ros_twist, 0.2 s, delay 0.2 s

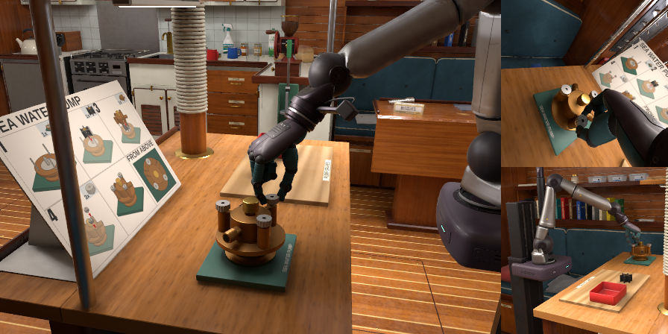R 489 292 113, 0 -1 -100, 79 61 -1, 8, tips 15 31 124, 16 65 125, 7 44 64, -10 41 57, -22 40 52. Base. Camera 342 964 432, 25 -90 -36, -96 -27 1

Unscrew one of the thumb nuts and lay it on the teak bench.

twist: {linear: {x: 0.000, y: 0.003, z: 0.000}, angular: {x: -0.01, y: -0.01, z: 1.82}}
gripper: {position: 0.000}
thumb: {thumb_x: 0.000, thumb_y: 0.000, thumb_z: 0.000}
index: {index_x: 0.000, index_y: 0.000, index_z: 0.000}
middle: {middle_x: 0.000, middle_y: 0.000, middle_z: 0.000}
ring: {ring_x: -0.004, ring_y: 0.008, ring_z: -0.008}
little: {little_x: -0.002, little_y: 0.006, little_z: 0.000}
cmd_vel: {linear: {x: 0.000, y: 0.000}, angular: {z: 0.00}}
